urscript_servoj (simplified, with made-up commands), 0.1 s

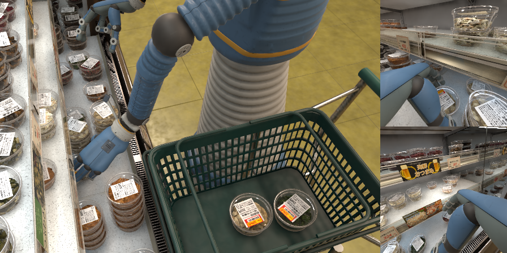R joints 84 41 39 123 -6 80 5, 602 -238 285, 51 43 -74, 68 -73 5, 129, tips 27 -3 198, 41 152 200, 11 152 200, -18 64 106. L joints 71 6 25 65 13 49 20, 781 180 55, 46 -37 -81, -69 -73 -6, 125, tips 26 0 198, 41 -151 200, 11 -152 200, -18 -65 107. Torso joints 467. Camera 662 1058 1161, -22 -62 -75, -94 34 0
right: servoj([1.4639, 0.7199, 0.6807, 2.1434, -0.1031, 1.3896, 0.0955])
right: rq_move(41)
right: set_thumb([0.027, -0.003, 0.198])
right: set_index([0.041, 0.152, 0.200])
right: set_middle([0.011, 0.152, 0.200])
right: set_ring([-0.018, 0.064, 0.106])
left: servoj([1.2343, 0.1082, 0.4358, 1.1270, 0.2241, 0.8639, 0.3450])
left: rq_move(48)
left: set_thumb([0.026, 0.000, 0.198])
left: set_index([0.041, -0.151, 0.200])
left: set_middle([0.011, -0.152, 0.200])
left: set_ring([-0.018, -0.065, 0.107])
set_torso([0.467])

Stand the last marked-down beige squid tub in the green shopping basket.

right: servoj([1.4633, 0.7202, 0.6804, 2.1438, -0.1048, 1.3901, 0.0963])
right: set_middle([0.011, 0.153, 0.199])
right: set_ring([-0.019, 0.064, 0.106])
left: servoj([1.2112, 0.0999, 0.4349, 1.0915, 0.2261, 0.8585, 0.3445])
left: rq_move(61)
left: set_thumb([0.026, -0.005, 0.198])
left: set_index([0.041, -0.147, 0.200])
left: set_middle([0.011, -0.147, 0.200])
